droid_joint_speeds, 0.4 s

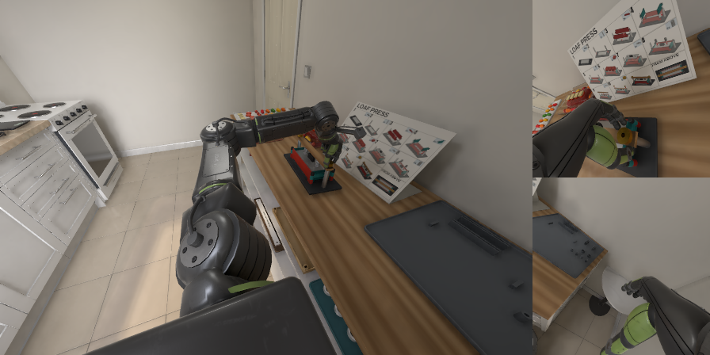R joints 155 72 -91 123 -68 107 -126, 280 -285 365, 0 0 -100, 100 0 0, 96, tips 15 -12 123, 21 106 124, 4 106 125, -12 107 122, -28 104 102. L joints 121 86 -112 96 68 -71 42, 464 545 135, 0 1 -100, -87 -50 0, 36, tips 15 -21 125, 24 -73 126, 7 -72 125, -10 -40 65, -22 -39 59. Torso joints 394. Base. Head 71 37. Camera 48 83 497, 26 75 -61, 94 -33 0

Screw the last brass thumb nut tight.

[0.00, 0.00, 0.00, 0.00, 0.00, 0.00, 0.00, 0.00, 0.000, 0.000, 0.000, 0.000, 0.000, 0.000, 0.000, 0.000, 0.000, 0.000, 0.000, 0.000, 0.000, 0.000, 0.000, 0.03, -0.61, -0.31, -0.22, -0.18, -1.00, 2.14, 0.62, 0.000, 0.000, 0.000, 0.000, 0.000, 0.000, 0.000, 0.000, 0.000, 0.000, 0.000, 0.002, 0.000, 0.000, 0.000, 0.000, 0.000, 0.000, 0.000, 0.00, 0.00]
